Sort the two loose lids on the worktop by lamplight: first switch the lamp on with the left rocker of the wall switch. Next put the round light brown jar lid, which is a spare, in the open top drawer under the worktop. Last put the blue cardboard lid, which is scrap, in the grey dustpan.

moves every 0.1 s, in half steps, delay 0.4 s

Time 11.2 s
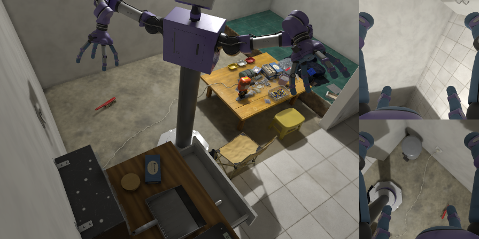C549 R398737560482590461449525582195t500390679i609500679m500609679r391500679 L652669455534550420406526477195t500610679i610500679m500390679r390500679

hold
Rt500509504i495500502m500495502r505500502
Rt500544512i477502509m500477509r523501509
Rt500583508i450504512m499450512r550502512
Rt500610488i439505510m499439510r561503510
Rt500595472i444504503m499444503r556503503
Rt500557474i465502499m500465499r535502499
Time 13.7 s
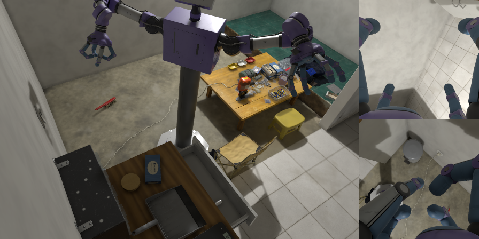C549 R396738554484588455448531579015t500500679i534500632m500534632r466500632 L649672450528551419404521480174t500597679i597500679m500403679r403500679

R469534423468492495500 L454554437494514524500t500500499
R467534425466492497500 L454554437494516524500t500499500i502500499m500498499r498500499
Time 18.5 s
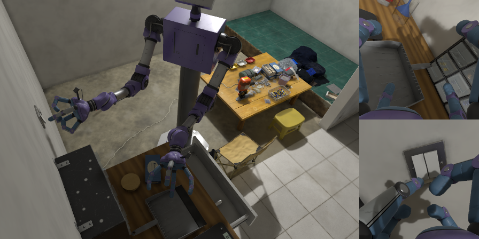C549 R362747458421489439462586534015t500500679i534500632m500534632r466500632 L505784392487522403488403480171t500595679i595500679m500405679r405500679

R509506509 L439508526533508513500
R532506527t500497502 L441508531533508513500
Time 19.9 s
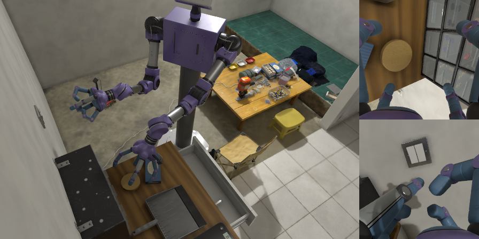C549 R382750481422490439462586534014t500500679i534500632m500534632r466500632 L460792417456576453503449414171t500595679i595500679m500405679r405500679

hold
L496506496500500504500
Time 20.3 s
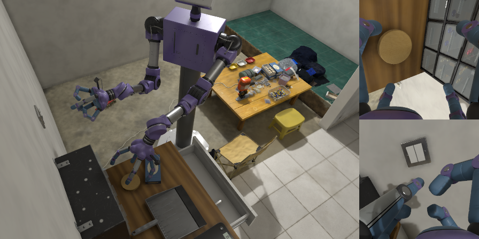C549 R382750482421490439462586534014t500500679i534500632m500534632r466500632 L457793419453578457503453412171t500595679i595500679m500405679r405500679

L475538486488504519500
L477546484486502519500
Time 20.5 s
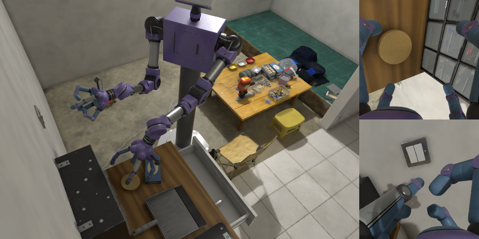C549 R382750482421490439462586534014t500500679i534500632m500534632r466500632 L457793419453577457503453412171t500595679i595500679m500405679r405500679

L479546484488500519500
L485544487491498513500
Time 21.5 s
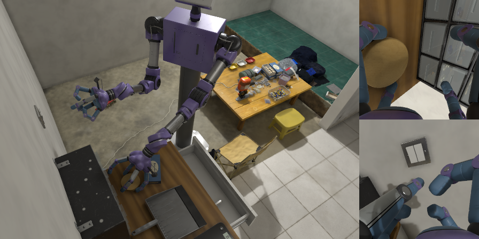C549 R382750482421490439462586534014t500500679i534500632m500534632r466500632 L449809413440562450512444418148t500583679i584500679m500416679r416500679

Lt500502500i491500500m500508500r507500500
Lt500499500i487500500m500513500r510500500
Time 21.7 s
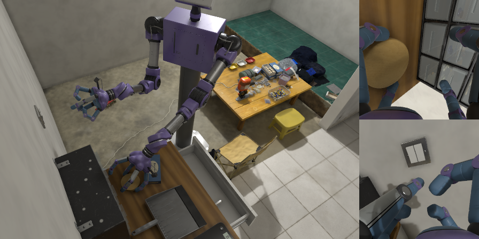C549 R382750482421490439462586534014t500500679i534500632m500534632r466500632 L449809413440562450512444418143t500581679i582500679m500418679r420500679

hold
hold
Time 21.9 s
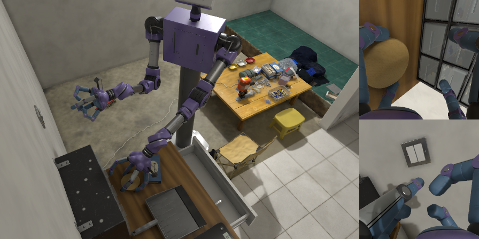C549 R382750482421490439462586534014t500500679i534500632m500534632r466500632 L449809413440562450512444418141t500579679i582500679m500419679r422500679

hold
Lt500497500i500496500m504500500r492500500
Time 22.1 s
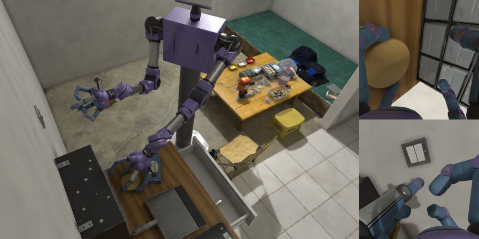C549 R382750482421490439462586534014t500500679i534500632m500534632r466500632 L449809413440562450512444418140t500582679i578502679m498422679r426500679

Li500495500m505500500r492500500
Li500494500m506500500
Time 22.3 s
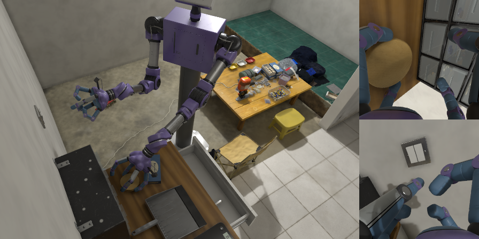C549 R382750482421490439462586534014t500500679i534500632m500534632r466500632 L449809413440562450512444418135t500579679i576504679m496424679r431500679

Li498495500m505502500
Li496495500m505504500
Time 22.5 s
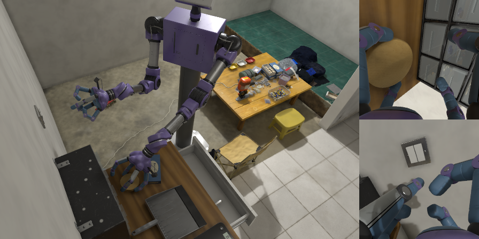C549 R382750482421490439462586534014t500500679i534500632m500534632r466500632 L449809413440562450512444418135t500578679i576504679m496424679r431500679

hold
Lt500501500m504504500r498500500
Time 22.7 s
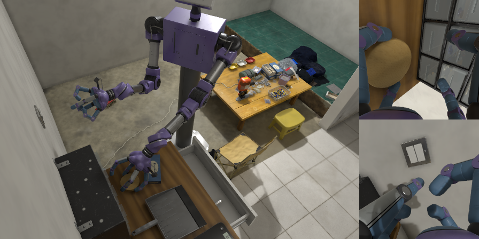C549 R382750482421490439462586534014t500500679i534500632m500534632r466500632 L449809413440562450512444418135t500576679i579502679m498421679r425500679

L500492500
L502482502i495496500m504505500
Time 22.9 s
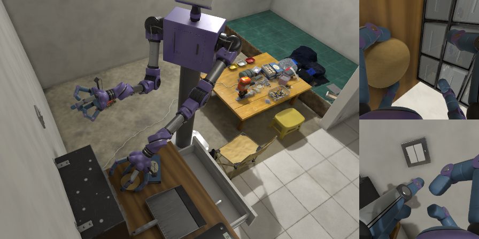C549 R382750482421490439462586534014t500500679i534500632m500534632r466500632 L449809413440562450512444418136t500576679i580501679m499420679r424500679

L508468503502498500500t500501500i494496500m504506500
L518456504502496498500
L535448507504492496500i493495500m504507500
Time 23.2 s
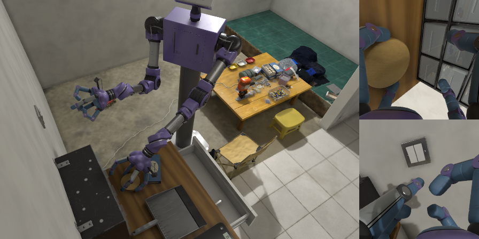C549 R382750482421490439462586534014t500500679i534500632m500534632r466500632 L449809413440562450512444418137t500576679i580501679m500420679r424500679

L553450511509488493500
L575460511511484491500m504508500
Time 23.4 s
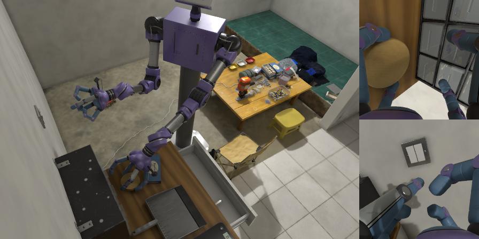C549 R382750482421490439462586534014t500500679i534500632m500534632r466500632 L449805414440562450512445418137t500577679i580500679m500420679r423500679

L593470511511480491500i492495500
L603484514511478491500m504509500
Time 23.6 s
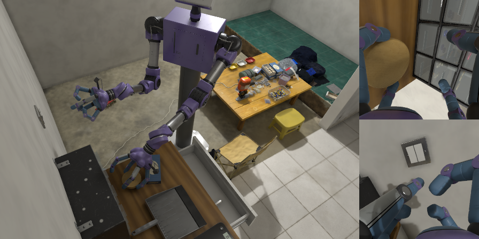C549 R382750482421490439462586534014t500500679i534500632m500534632r466500632 L452801414441563449513445417138t500577679i580500679m500420679r423500679

L605492514511476491500i491495500
L607498514511476493500m505510500
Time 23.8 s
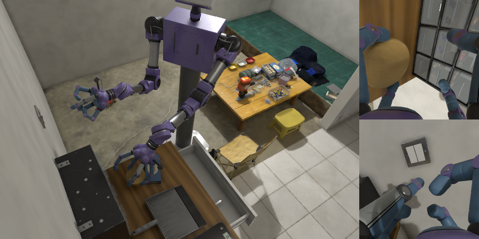C549 R382750482421490439462586534014t500500679i534500632m500534632r466500632 L461795416447567448517448416138t500577679i580500679m500420679r423500679

L607500514509478493500
L607502516507478493500i490495500m505510500
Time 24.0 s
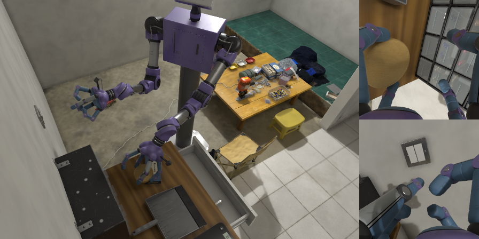C549 R382750482422490439462586534014t500500679i534500632m500534632r466500632 L472793417453570446523451416138t500577679i580500679m500420679r423500679

L607504516507478495500m505510500
L607506516506478497500i489495500m505511500
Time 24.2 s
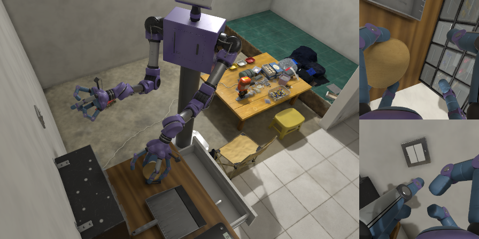C549 R382750482422490439462586534014t500500679i534500632m500534632r466500632 L484792419460573445529453417137t500577679i580500679m499420679r423500679

L607508516504478496500
L605510518504478496500m506511500
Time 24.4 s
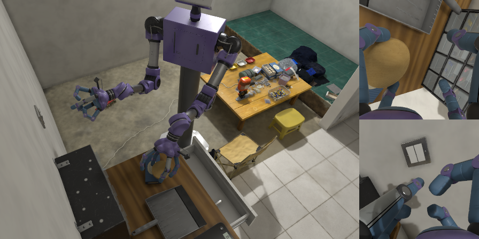C549 R382750482422490439462586534014t500500679i534500632m500534632r466500632 L493792420465575444533454418137t500577679i580500679m499421679r423500679

L607510518502476496500i489494500m506511500
L607514516502476496500
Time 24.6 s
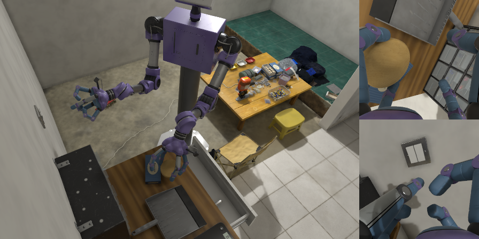C549 R382750482422490439462586534014t500500679i534500632m500534632r466500632 L508793422471577442541456420137t500577679i579500679m499421679r423500679

L605518516500476496500i488494500m506511500
L601526514498476498500m507512500
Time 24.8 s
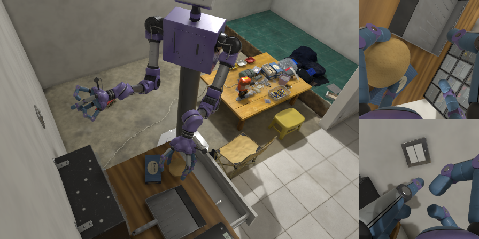C549 R382750482422490439462586534014t500500679i534500632m500534632r466500632 L519794424477577441547456424136t500577679i579501679m499421679r423500679

L595534513498474500500
L581538510496476498500i488493500
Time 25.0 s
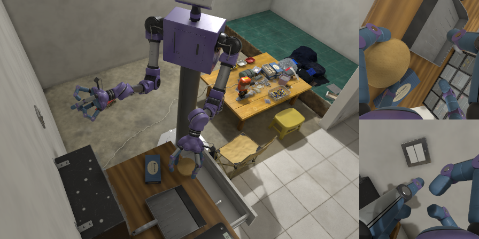C549 R382750482422490439462586534014t500500679i534500632m500534632r466500632 L528795426482578440552456427136t500577679i579501679m499421679r423500679

L564536506496480498500
L542530502496486500500i488492499
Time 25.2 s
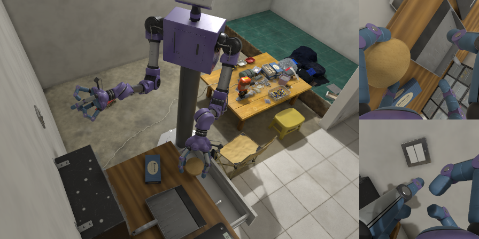C549 R382750482422490439462586534014t500500679i534500632m500534632r466500632 L539797427488578438558455432136t500577679i579501679m499421679r423500679

L526522498498492500500m508512500
L512512499
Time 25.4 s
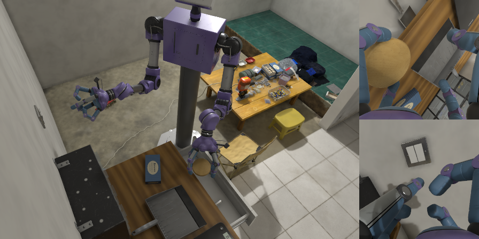C549 R382750482422490439462586534014t500500679i534500632m500534632r466500632 L552802429495576436565454440136t500577679i578501679m499422679r423500679

L504504500500498498500
Li488491499m508513499
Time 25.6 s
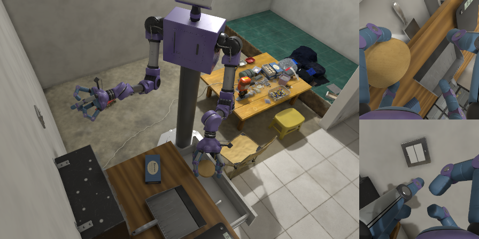C549 R382750482421490439462586534014t500500679i534500632m500534632r466500632 L557805429499575434569453444136t500577679i578501679m499422679r423500679

hold
Lm508514499
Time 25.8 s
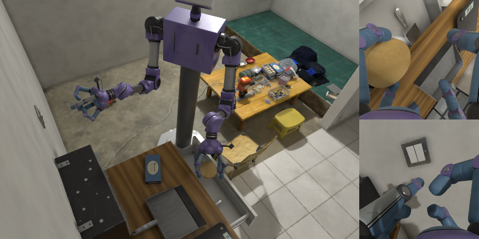C549 R382750482421490439462586534014t500500679i534500632m500534632r466500632 L558807429500575434569453446137t500577679i578501679m499421679r423500679

L506502497500494502500m509514499
L513504493498488502500i487490499
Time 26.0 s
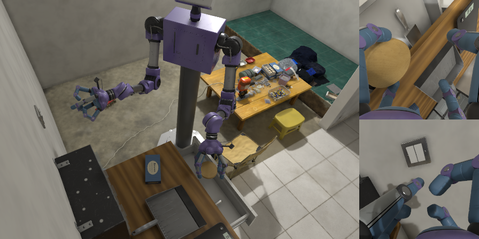C549 R382750482421490439462586534014t500500679i534500632m500534632r466500632 L558807429500575434569452446137t500577679i578501679m499421679r423500679

L523516486496480504500
L532532483496472504500t500503500i489490500m509511499r497500500
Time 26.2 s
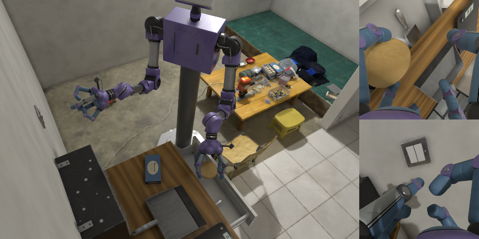C549 R382750482421490439462586534014t500500679i534500632m500534632r466500632 L559807429501575434569452446136t500577679i578501679m499422679r423500679

L534548485494466503500i490490500
L527560489492464503500t500502500i490489500m510510499
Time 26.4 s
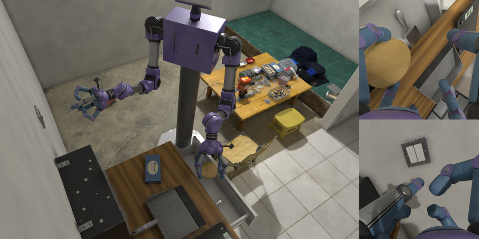C549 R382750482421490439462586534014t500500679i534500632m500534632r466500632 L560807428503575434572453450136t500577679i578501679m499422679r423500679

L516566496488468501500
L506568503486472501500
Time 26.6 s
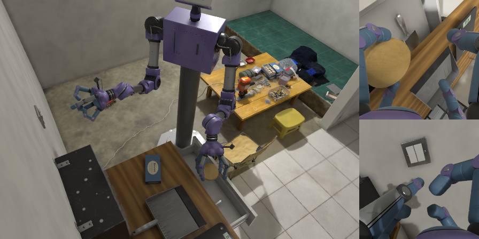C549 R382750482421490439462586534014t500500679i534500632m500534632r466500632 L562809426506574433576453455136t500577679i578501679m499422679r423500679

L497568506484476500500m509511500
L494562503482478500500
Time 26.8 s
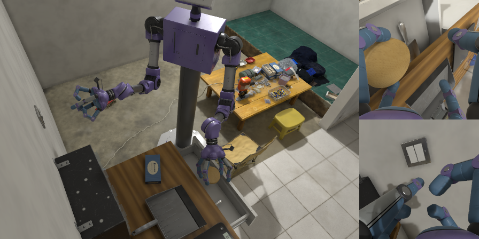C549 R382750482421490439462586534014t500500679i534500632m500534632r466500632 L566815425514573433582453467139t500580679i579500679m499421679r421500679

L496558504486476497500i489492499
L495560506491474493500
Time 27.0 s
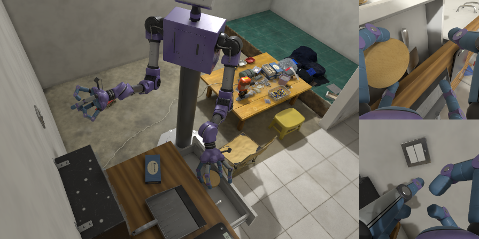C549 R382750482421490439462586534014t500500679i534500632m500534632r466500632 L568822424522570432585453479140t500580679i580499679m500420678r420500679

L496572502495472493500i498486499
L498578500496470496500i506480500m504515499
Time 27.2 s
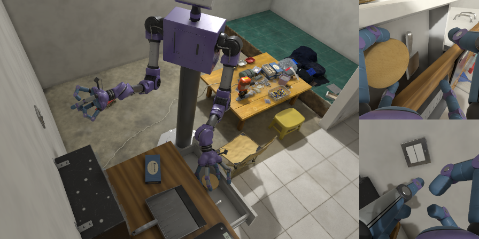C549 R382750482421490439462586534014t500500679i534500632m500534632r466500632 L568830425530565430587452492141t500580679i578501679m501419679r420500679

R500500500 L504538500496478496500i501484499m504516499
L499516506498486498500t500505500i501487500m504511500r495500500
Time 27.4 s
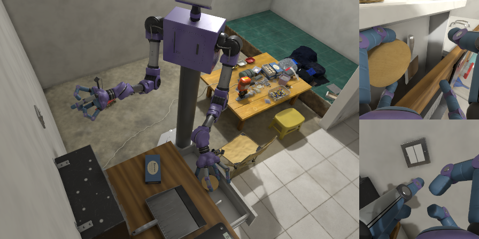C549 R382749482421490439462586534014t500500679i534500632m500534632r466500632 L569832426537563432586449499143t500580679i567510679m504417679r420500679

L500506500t500508500i503490500m505505501r492500500
L500500500i503492500m505503501
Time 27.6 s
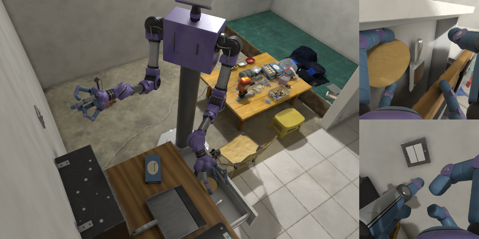C549 R382750482421490439462586534014t500500679i534500632m500534632r466500632 L568842426545563436585447508142t500580679i579500679m502418679r420500679

L502500498m505501501
L502498498i500494500m504501501
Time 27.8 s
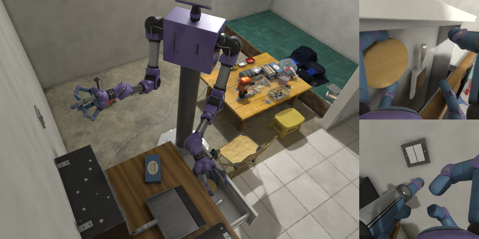C549 R382750482421490439462586534014t500500679i534500632m500534632r466500632 L569843426548562438584447512141t500580679i583497678m501420679r420500679

L502496498m503500500
L502496498m502500500
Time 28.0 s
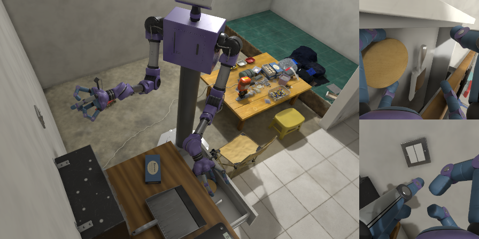C549 R382750482421490439462586534014t500500679i534500632m500534632r466500632 L569843426550562439583446514147t500586679i586495679m501419679r415500679

Li498498500m501500500
Li497500500m501500500
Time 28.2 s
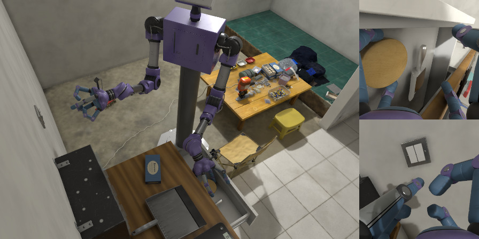C549 R382750482421490439462586534014t500500679i534500632m500534632r466500632 L569843426549562439583447514151t500588679i588492678m503417680r413500679

Li497501501m500499500
Li497502501
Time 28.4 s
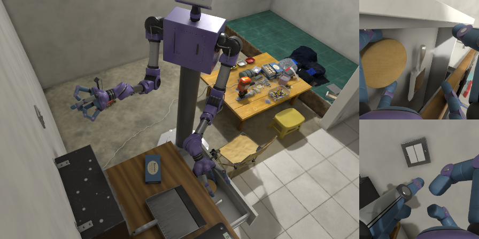C549 R382750482421490439462586534014t500500679i534500632m500534632r466500632 L569843426549562439583447513152t500588679i589491679m503416680r412500679

Li497503501m499499500
Li498504500m499499499
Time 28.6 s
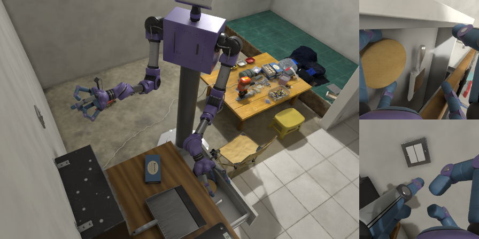C549 R382750482421490439462586534014t500500679i534500632m500534632r466500632 L569843426549562439583447514153t500588679i589491678m503415680r412500679

Li498504500m498499499
Li500506500
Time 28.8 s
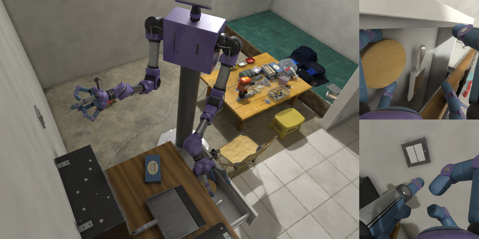C549 R382750482421490439462586534014t500500679i534500632m500534632r466500632 L569843426549562439583447514154t500588679i588492679m503414679r412500679

Li502504500m498499500
Lm499499500
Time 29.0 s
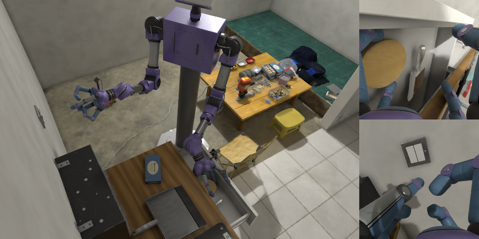C549 R382750482421490439462586534014t500500679i534500632m500534632r466500632 L569843426549562439583447514154t500588679i587494679m502414679r412500679

hold
hold
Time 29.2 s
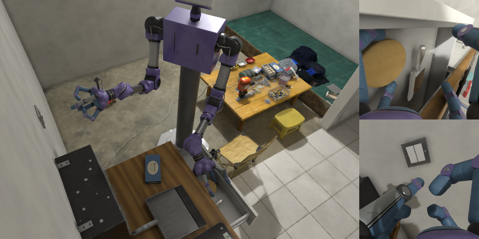C549 R382750482421490439462586534014t500500679i534500632m500534632r466500632 L569843426549562439583447514155t500588679i586496679m501413679r412500679

L498498502498502500500
L495494506492504499500
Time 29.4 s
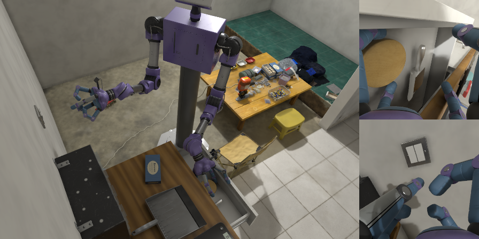C549 R382750482421490439462586534014t500500679i534500632m500534632r466500632 L569843426549562439583447514156t500588679i588500679m500412679r412500679

L493486509486508499500
L491480509480514498500t500499500m500501500r501500500
L489474509476518498500t500496500i495500500m500506500r506500500
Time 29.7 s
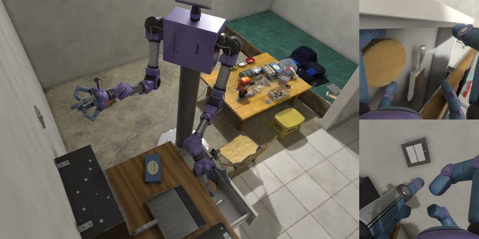C549 R382750482421490439462586534014t500500679i534500632m500534632r466500632 L569843426549561438583447514156t500588679i588500679m500412679r412500679

L487468509474522496500t500498500i498500500m500502500r501500500
L487466505478526494500t500497500i496500500m500505500r505500500
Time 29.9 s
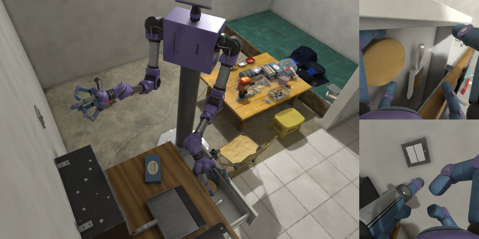C549 R382750482421490439462586534014t500500679i534500632m500534632r466500632 L569842426548559435584447514156t500588679i588500679m500412679r412500679

L490468501487528493500t500501500i501500500m500498500r498500500
L496468498499528492500
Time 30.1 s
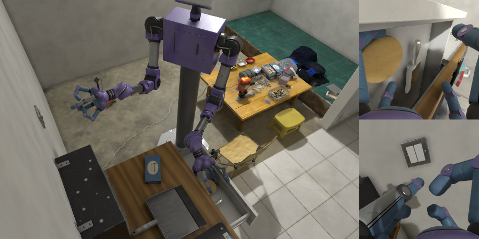C549 R382750482421490439462586534014t500500679i534500632m500534632r466500632 L567838427543552426584448513154t500587679i587500679m500414679r414500679

L505466494509524491500
L511466493521520494500i502502499
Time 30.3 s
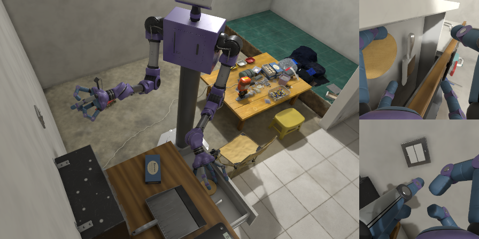C549 R382750482421490439462586534014t500500679i534500632m500534632r466500632 L565834428537544419584447509150t500585679i585500679m500416679r415500679

L513466491528516499500
L513462491534510505500
